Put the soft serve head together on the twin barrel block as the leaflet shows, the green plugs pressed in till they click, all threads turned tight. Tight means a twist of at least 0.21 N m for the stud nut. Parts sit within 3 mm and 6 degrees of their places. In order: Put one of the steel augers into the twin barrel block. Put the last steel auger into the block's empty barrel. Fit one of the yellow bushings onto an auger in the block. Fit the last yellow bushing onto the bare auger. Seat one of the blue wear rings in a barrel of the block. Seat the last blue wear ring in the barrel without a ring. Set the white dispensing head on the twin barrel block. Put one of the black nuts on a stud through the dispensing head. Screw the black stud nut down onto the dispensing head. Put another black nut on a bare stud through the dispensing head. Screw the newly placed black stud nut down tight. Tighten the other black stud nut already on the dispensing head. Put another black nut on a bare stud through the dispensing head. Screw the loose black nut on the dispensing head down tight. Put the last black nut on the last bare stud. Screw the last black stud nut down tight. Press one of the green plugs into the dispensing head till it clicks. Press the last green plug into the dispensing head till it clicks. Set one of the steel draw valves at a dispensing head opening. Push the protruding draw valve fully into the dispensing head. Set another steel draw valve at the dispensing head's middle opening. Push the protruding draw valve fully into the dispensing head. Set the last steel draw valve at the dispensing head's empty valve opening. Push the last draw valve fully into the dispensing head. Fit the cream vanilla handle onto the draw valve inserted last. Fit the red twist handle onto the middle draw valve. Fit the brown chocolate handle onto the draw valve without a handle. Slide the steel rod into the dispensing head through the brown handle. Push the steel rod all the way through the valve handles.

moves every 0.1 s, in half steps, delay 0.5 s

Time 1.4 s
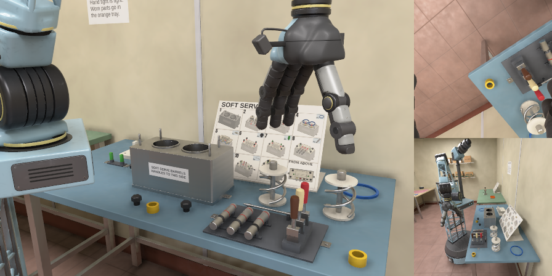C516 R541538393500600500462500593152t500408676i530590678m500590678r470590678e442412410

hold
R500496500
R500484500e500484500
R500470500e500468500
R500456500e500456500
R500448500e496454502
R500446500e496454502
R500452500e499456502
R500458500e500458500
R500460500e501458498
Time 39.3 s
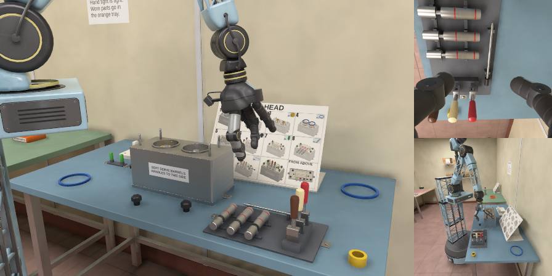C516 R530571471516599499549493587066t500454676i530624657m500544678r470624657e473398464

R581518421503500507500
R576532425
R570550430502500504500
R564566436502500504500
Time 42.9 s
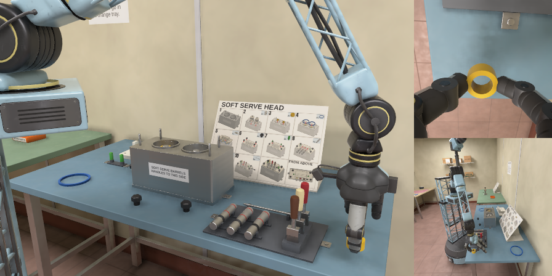C516 R581606422503600505549495587029t500472675i530609669m500524677r470609668e513442425

R445432562t500518494i500499500
R438452569i500498500m500473489
R430470577t500517494i500498501
R427478582i500498501
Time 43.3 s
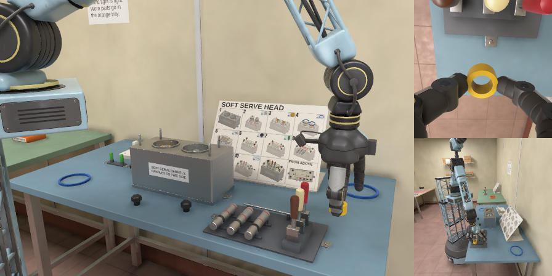C516 R571586432503600504549495587029t500472675i530599675m500524677r470598675e500421434

R426482584
R426482584
R426482584
R426484584
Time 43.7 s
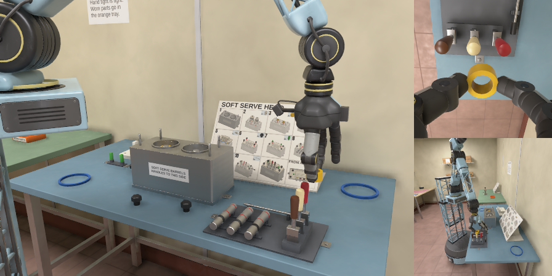C516 R559573446503600504549495587029t500472675i530596675m500524677r470594676e489408443

R427484582
R427484582
R427482582
R427482582e447478554
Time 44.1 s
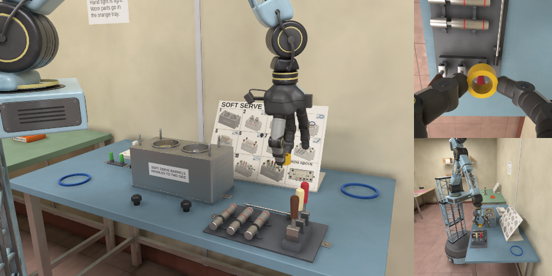C516 R546570461503600504549495587029t500472675i530595676m500524677r470594676e482403450

R426484584e447480554
R426484584e449482548
R427486582e450484542
R426492581e453490544
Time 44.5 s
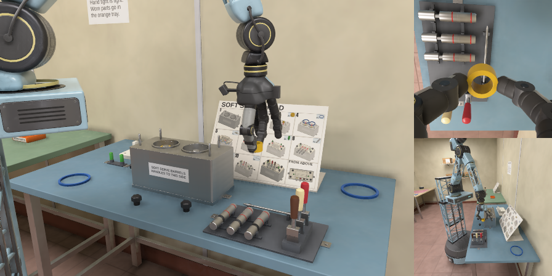C516 R528566480503600504549495587029t500472675i530595676m500524677r470594676e470396462

R426504581e463498548
R428518580e474506552
R435538573e492520558
R443552564e504530561
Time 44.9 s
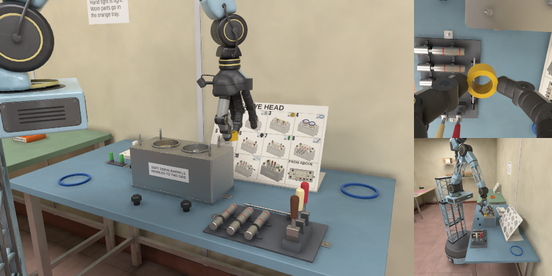C516 R513563497503600504549495587029t500472675i530595676m500524677r470594676e459392473

R456552548e509532553
R469540535e509526539
R482520517e507514519
R494506506e505504503
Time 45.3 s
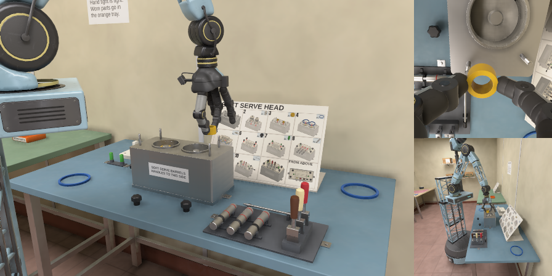C516 R498564513502600504549495587029t500472675i530595676m500524677r470594676e453393484

Re502500497
hold
hold
R500516500499500502500
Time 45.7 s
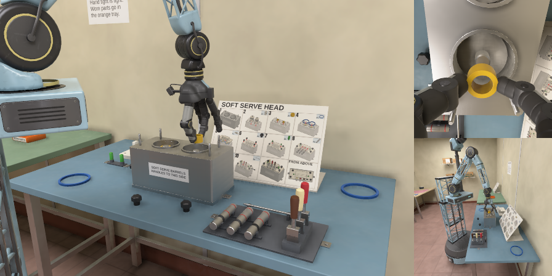C516 R489574522502600504549496587029t500472675i530595676m500524677r470594676e454398493

R501532498498500503500
R501536498
R500528500
R498524499
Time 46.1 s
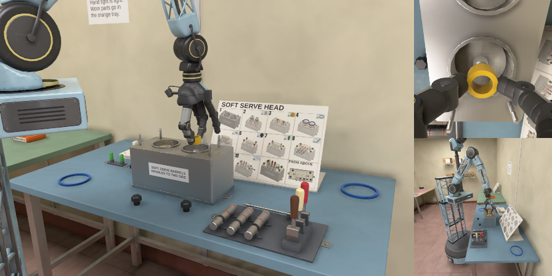C516 R489574523502600504549495587029t500472675i530595676m500524677r470594676e454398493

R500524500
R500516500
hold
hold
